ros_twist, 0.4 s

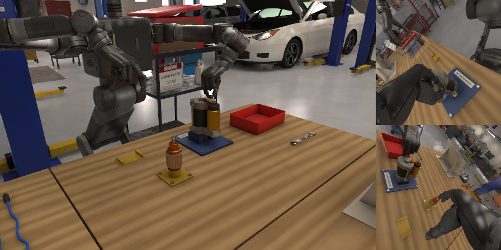R 403 -244 1080, 0 0 -100, 86 50 0, 93, tips 15 -7 124, 23 101 125, 6 101 126, -10 40 66, -21 39 60. L 470 98 995, 0 1 -100, 38 92 1, 1, tips 14 -34 124, 16 -57 125, 6 -43 72, -10 -40 63, -21 -39 57. Base. Camera 1148 -737 1312, -64 66 -39, 72 69 -2

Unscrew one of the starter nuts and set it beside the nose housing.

right_twist: {linear: {x: 0.000, y: 0.001, z: 0.000}, angular: {x: 0.00, y: 0.00, z: 0.00}}
right_gripper: {position: 0.093}
right_thumb: {thumb_x: 0.000, thumb_y: 0.000, thumb_z: 0.000}
right_index: {index_x: 0.000, index_y: 0.000, index_z: 0.000}
right_middle: {middle_x: 0.000, middle_y: 0.000, middle_z: 0.000}
right_ring: {ring_x: 0.000, ring_y: 0.000, ring_z: 0.000}
right_little: {little_x: 0.000, little_y: 0.000, little_z: 0.000}
left_twist: {linear: {x: 0.000, y: 0.001, z: 0.000}, angular: {x: 0.00, y: -0.01, z: 1.71}}
left_gripper: {position: 0.000}
left_thumb: {thumb_x: 0.000, thumb_y: 0.000, thumb_z: 0.000}
left_index: {index_x: 0.000, index_y: 0.000, index_z: 0.000}
left_middle: {middle_x: 0.000, middle_y: -0.001, middle_z: -0.010}
left_ring: {ring_x: 0.000, ring_y: 0.000, ring_z: -0.010}
left_little: {little_x: 0.000, little_y: -0.003, little_z: -0.006}
cmd_vel: {linear: {x: 0.000, y: 0.000}, angular: {z: 0.000}}
